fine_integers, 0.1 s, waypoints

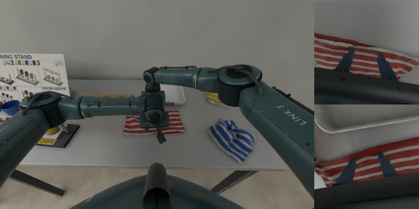R 542 18 24, -4 0 -100, 6 -100 0, 52. L 433 12 27, 28 2 -96, -7 100 0, 53. Base. Head 0 43. Camera 112 0 478, 73 0 -68, 0 -100 0
54221,1830,2403,31376,974,-583,5233,43322,1228,2710,-940,28574,111,5333,0,0,0,-9,7502

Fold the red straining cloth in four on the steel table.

54210,1868,1776,31375,975,-586,5233,43464,1230,2151,-940,28572,111,5333,13,32,1,31,7502
